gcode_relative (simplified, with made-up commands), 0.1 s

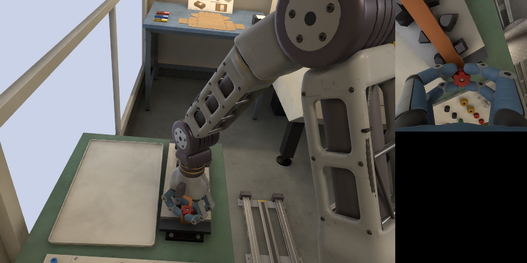R 531 -350 889, 0 0 -100, -86 52 0, 10, tips 18 -14 129, 18 12 128, -18 13 129, -18 -12 128. Base. Camera 577 201 1518, -7 -83 -56, -99 2 10

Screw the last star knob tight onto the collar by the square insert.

G91 G1 X0.1 Y-0.8 Z0.5 A-0.1 B0.0 C11.4 S26.0
M100 (middle) 0.0 2.8 0.6
M100 (ring) 0.0 -1.7 0.6
